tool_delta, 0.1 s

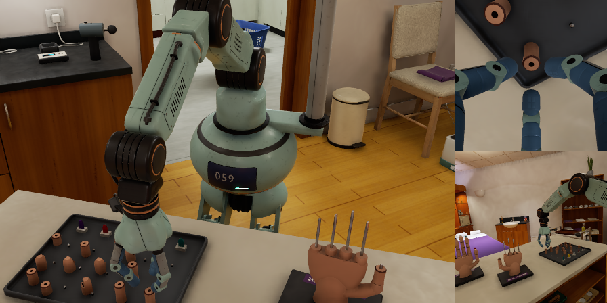R -136 603 630, 0 100 0, 97 0 22, 30, tips 0 -23 147, 20 11 147, -20 12 147. Base. Camera 684, 1 48 88, 100 -1 0

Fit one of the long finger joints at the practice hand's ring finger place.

R500501508500500501501t500500500i500500500m500500500 B500500500
